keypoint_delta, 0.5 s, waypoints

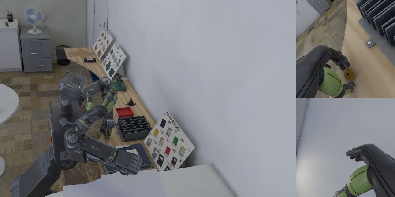R -144 606 1070, 4 -56 83, 90 -34 -27, 96, tips 15 -12 123, 21 106 124, 4 106 125, -13 107 122, -28 104 102. L -163 1295 1641, 0 100 1, 36 1 -93, 36, tips 15 -22 124, 23 -73 125, 6 -72 126, -10 -40 66, -21 -39 60. Base. Camera 2117, 5 50 87, 99 -10 0

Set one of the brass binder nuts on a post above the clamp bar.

R500500500499500499499500500 L499510501503501495499500504t500500500i500500500m501500500r500500500l500500500 B500500500
